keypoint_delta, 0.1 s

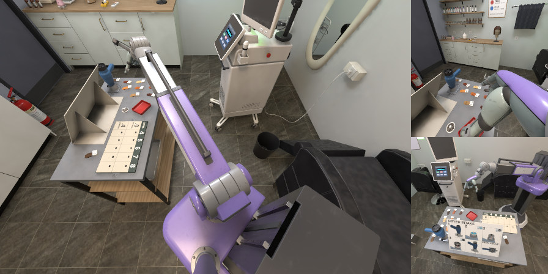R -407 471 766, -61 79 -2, -3 0 100, 65, tips 15 -10 122, 16 103 119, 7 36 86, -9 31 79, -18 33 70. Base. Head -47 57. Camera 809, 0 84 55, 100 0 0

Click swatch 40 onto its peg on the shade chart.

R499500500501500495500500504t500500500i500500500m500500500r500500500l501500500 B508441512
